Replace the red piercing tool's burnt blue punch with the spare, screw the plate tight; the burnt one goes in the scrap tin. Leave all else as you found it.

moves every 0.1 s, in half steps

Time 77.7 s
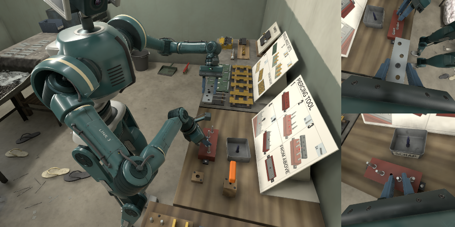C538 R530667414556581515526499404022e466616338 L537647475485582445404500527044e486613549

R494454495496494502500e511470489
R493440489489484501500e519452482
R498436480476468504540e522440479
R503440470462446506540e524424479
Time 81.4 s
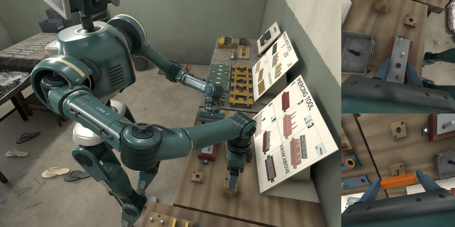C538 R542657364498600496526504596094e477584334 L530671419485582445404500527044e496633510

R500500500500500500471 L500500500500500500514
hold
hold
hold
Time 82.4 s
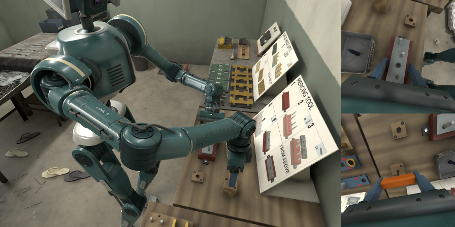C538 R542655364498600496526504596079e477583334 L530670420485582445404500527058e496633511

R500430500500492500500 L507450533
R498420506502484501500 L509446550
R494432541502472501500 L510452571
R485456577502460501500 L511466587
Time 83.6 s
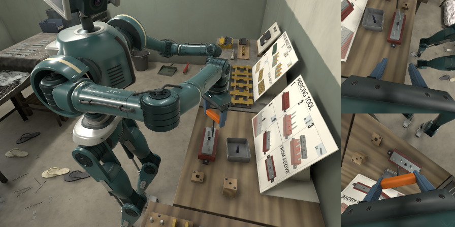C538 R533635415499600499446501584079e490574354 L536647472485582445404500527058e487614548

R490514548503478500500 L505492527
R496516518
R500510503
R500504500500500500500
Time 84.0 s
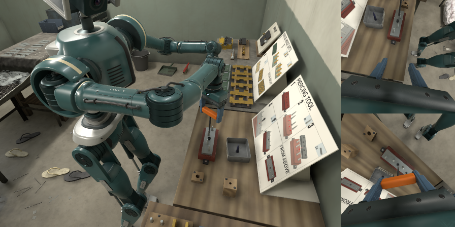C538 R531637421500600500439500579079e491576358 L537646475485582445404500527058e486612550

hold
R500500500
R501500498
R501508498
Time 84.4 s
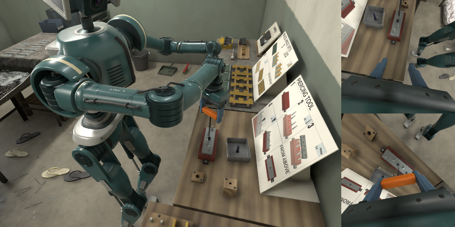C538 R531638421500600500438500579079e491576358 L537646475485582445404500527058e486612550

R500516500
R500524500498500499500
R500526500
R501524498
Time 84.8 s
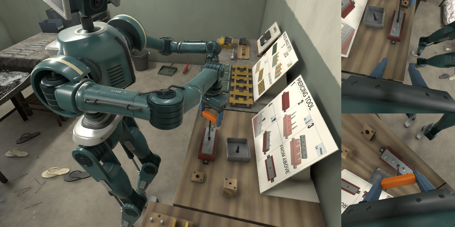C538 R531643421500600499438501579079e491578359 L537646475485582445404500527058e486612550

R500518500
R500512500
R500508500
hold
hold
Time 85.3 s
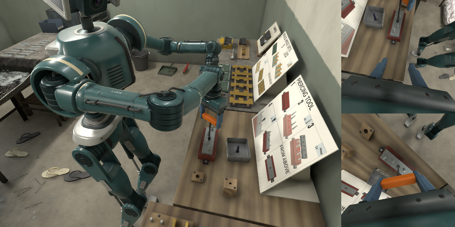C538 R531645421500600499438501579079e491580359 L537646475485582445404500527058e486612550

R500502500500524500500
R500502500500554500500
R500502500500580500500
R500502500501598498500
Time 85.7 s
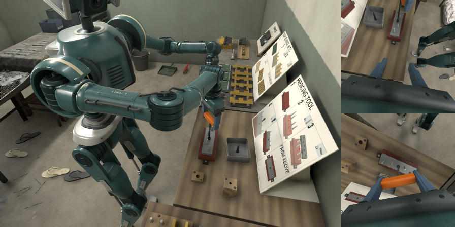C538 R531645421500600499471501596079e491580359 L537646475485582445404500527058e486612550

R500502500501606498500
R500502500501608498500
R500502500501608498500
R500502500501606498500
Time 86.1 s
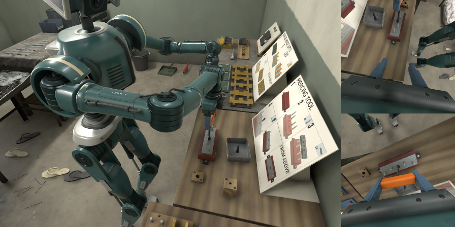C538 R531645421500600499549501587079e491581359 L537646475485582445404500527058e486612550

R500502500501608498500
R500502500500608500500e500496500
R500502500501608498500
R499502502501606498500
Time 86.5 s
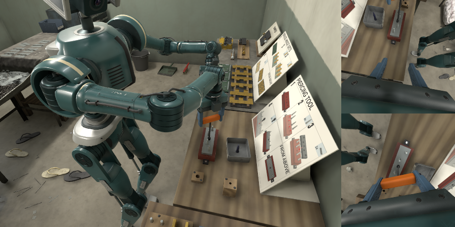C538 R531645421499600499597501523079e491580359 L537646475485582445404500527058e486613550

R500502500501608498500 L500500500
R500502500501608498500
R500502500501608498500
R499502502500606500500
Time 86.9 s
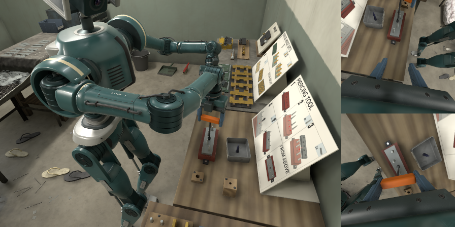C538 R531645421500600500583500444079e491581358 L537646475485582445404500527058e486612550

R499502502500606500500
R499502502501608498500
R500502500501608498500
R500502500500608500500
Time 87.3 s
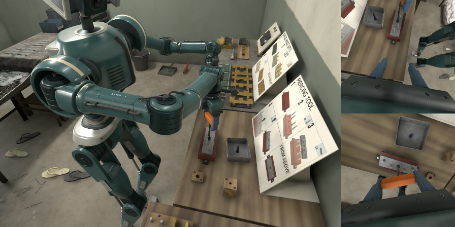C538 R531645421500600500516500401079e491582358 L537646475485582445404500527058e486612550

R500502500500608500500
R499502502501608498500
R500502500501606498500
R500502500500606500500
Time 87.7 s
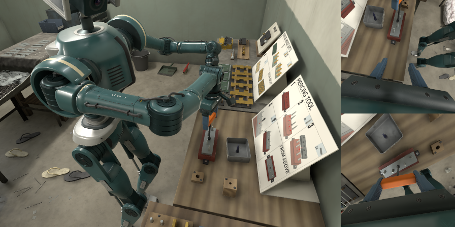C538 R531645421501600500439500421079e491583358 L537646475485582445404500527058e486612550

R502502501500608500500
R500502500500604500500
R500502500501586498500
R500500500500564500500
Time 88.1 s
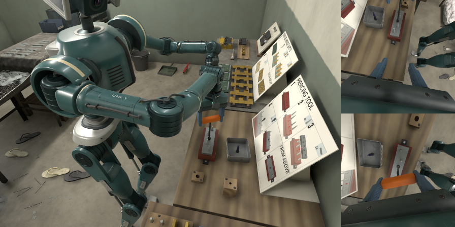C538 R531646421501600500401500484079e491584358 L537646475485582445404500527058e486612550

R500492500500530500500
R500484500500498500500
R500484500500468500500
R500494500500442500500
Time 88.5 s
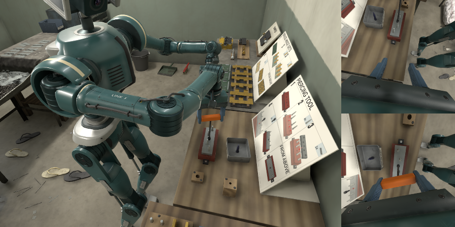C538 R531643421500600499401500487079e491583358 L537646475485582445404500527058e486612550

R500500500499416502500
R500500500499396502500
R499500502500388500500
R500498500502386501500
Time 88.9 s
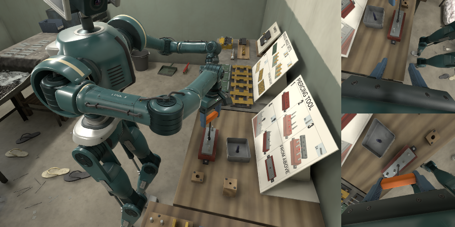C538 R531643421500600500435500424079e491582358 L537646475485582445404500527058e486612550

R501498498499386502500
R500500500500386500500
R499500502502386501500
R498500499499386502500
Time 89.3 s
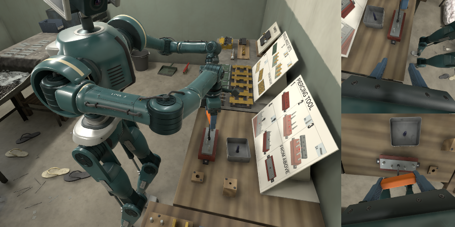C538 R531643421500600500506500400079e491582358 L537646475485582445404500527058e486612550

R501500498499386502500
R500500500502386501500
R500500500502386501500
R500500500500386500500
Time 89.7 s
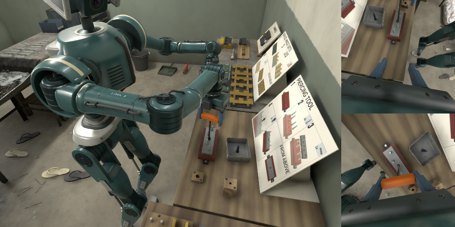C538 R531643421499600500586501450079e491581358 L537646475485582445404500527058e486612550

R500500500499386502500
R500500500499384502500
R500500500499384502500
R500500500502386501500
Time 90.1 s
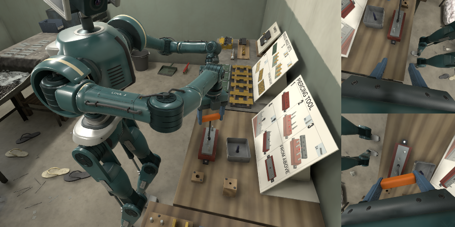C538 R531643421499600499594501534079e491580358 L537646475485582445404500527058e486612550

R500498500500386503500
R500498500499386502500
R500500500500386500500
R500500500502384501500
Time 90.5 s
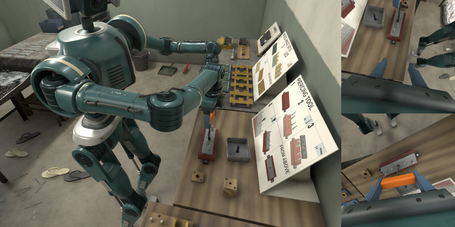C538 R531643421500600499535501594079e491580358 L537646475485582445404500527058e486612550

R501500498499384502500
R500500500499390502500
R500500500499408502500
R500500500500432500500
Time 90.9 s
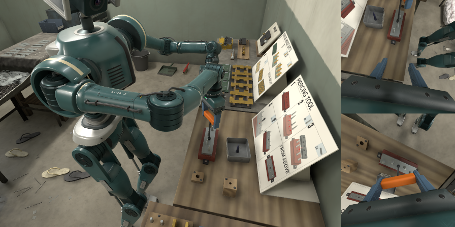C538 R531643421500600499463501593079e491579359 L537646475485582445404500527058e486612550

R500504500500462500500
R500510500
R502512501500498500500
R500510500
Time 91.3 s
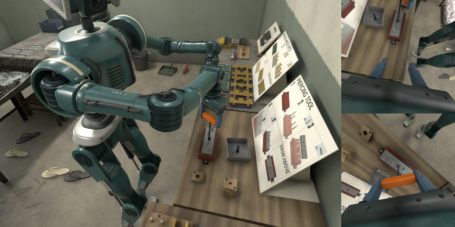C538 R531645421500600499441501581079e491580359 L537646475485582445404500527058e486612550

R500506500
hold
hold
R500502500500526500500
